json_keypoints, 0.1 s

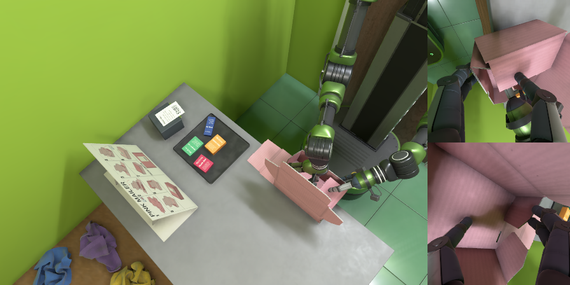R 600 -20 47, 39 -34 -85, 45 -74 50, 100, tips 0 -56 145, 12 63 145, -12 59 147. L 529 123 87, 33 -45 -83, 88 -17 44, 67, tips 0 37 150, 12 -49 153, -12 -45 153. Base. Camera 1033 159 1304, -23 -38 -90, -71 70 -12
{"right": {"points": [552.8, 21.6, 149.7, 573.2, 24.5, 17.2, 627.1, -63.6, 77.6], "thumb": [0.0, -55.7, 145.3], "index": [11.5, 63.1, 145.4], "middle": [-11.5, 59.1, 146.7]}, "left": {"points": [488.8, 177.0, 186.2, 567.2, 116.2, 105.9, 490.7, 130.6, 67.3], "thumb": [0.0, 37.2, 150.3], "index": [11.5, -48.5, 152.7], "middle": [-11.5, -44.9, 152.6]}, "base": [0.0, 0.0, 0.000]}

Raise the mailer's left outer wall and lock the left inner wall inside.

{"right": {"points": [553.9, 19.1, 133.7, 574.9, 18.1, 1.2, 628.1, -68.6, 64.4], "thumb": [0.0, -59.4, 145.6], "index": [11.5, 56.2, 147.0], "middle": [-11.5, 57.6, 146.9]}, "left": {"points": [495.3, 176.8, 183.7, 562.4, 117.5, 98.2, 509.6, 128.9, 70.5], "thumb": [0.0, 18.4, 141.8], "index": [11.5, -27.5, 146.6], "middle": [-11.5, -27.4, 146.4]}, "base": [-0.1, 0.1, 0.000]}
